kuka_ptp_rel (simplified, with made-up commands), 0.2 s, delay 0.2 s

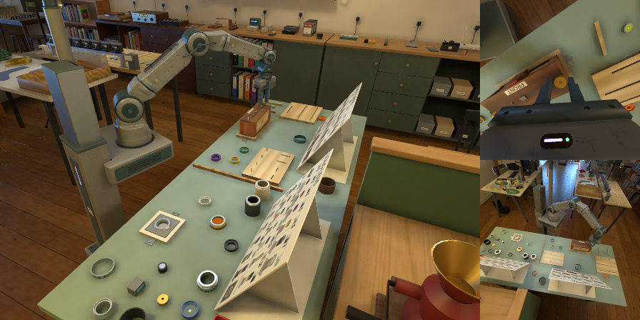R joints 24 47 3 63 -2 70 -106, 655 -250 114, 1 1 -100, 99 -10 0, 31. Torso joints 490. Base. Camera -489 -1122 680, 63 56 -54, 68 -74 2

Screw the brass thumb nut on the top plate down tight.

PTP_REL {A1 0.15, A2 0.09, A3 0.65, A4 -0.13, A5 -0.70, A6 0.20, A7 -3.51}
GRIP(0.3)
